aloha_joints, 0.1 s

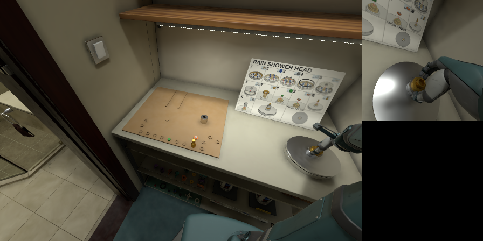R joints 37 7 118 18 13, 479 -291 70, 10 9 -99, 68 -74 0, 49, tips 15 15 124, 24 78 125, 6 78 125. Torso joints 478. Base. Camera 19 192 581, 68 17 -72, 24 -97 0
[0.650, 0.116, 2.055, 0.314, 0.224, 0.51, 0.015, 0.015, 0.124, 0.024, 0.078, 0.125, 0.006, 0.078, 0.125, 0.478, 0.000, 0.000, 0.000]

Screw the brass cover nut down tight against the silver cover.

[0.642, 0.125, 2.036, 0.336, 0.105, 0.51, 0.015, 0.015, 0.125, 0.025, 0.079, 0.125, 0.006, 0.079, 0.125, 0.478, 0.000, 0.000, 0.000]
